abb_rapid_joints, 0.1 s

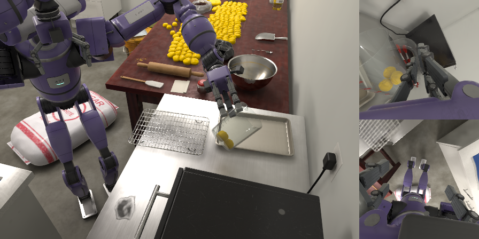R joints 152 55 -64 115 -46 100 -78, 337 28 335, 0 0 -100, 0 -100 0, 128. L joints 72 120 -67 103 -121 -19 117, 662 470 202, 92 -30 -25, 11 -41 91, 9. Torso joints 384. Camera 1201 -24 805, -65 36 -67, 49 87 -1
T_ROB_R: MoveAbsJ [151.7,54.8,-64.3,114.9,-46.3,100.3,-77.9], vmax, fine, tool0;
T_ROB_R: g_MoveTo 127.9;
T_ROB_L: MoveAbsJ [71.8,120.4,-66.9,103.4,-121.4,-18.9,116.6], vmax, fine, tool0;
T_ROB_L: g_MoveTo 8.9;
Set_torso [383.9];

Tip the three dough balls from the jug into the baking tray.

T_ROB_R: MoveAbsJ [151.7,54.8,-64.2,115.0,-46.3,100.3,-77.9], vmax, fine, tool0;
T_ROB_L: MoveAbsJ [69.1,119.1,-69.3,98.3,-120.8,-28.4,122.9], vmax, fine, tool0;
T_ROB_L: g_MoveTo 0.0;
